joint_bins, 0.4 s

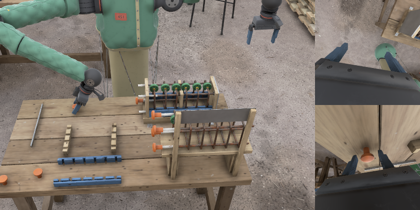R joints 107 48 -126 126 -101 94 -10, 595 -302 28, -2 -50 -86, 100 -5 0, 60. L joints 12 105 0 114 108 -95 23, 556 606 330, 0 0 -100, 0 -100 0, 110. Torso joints 612. Base. Camera 1837 -66 1154, -73 10 -68, 13 99 2

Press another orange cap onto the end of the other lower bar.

128 129 128 128 128 127 127 0 128 128 128 128 128 128 128 255 128 128 128 128
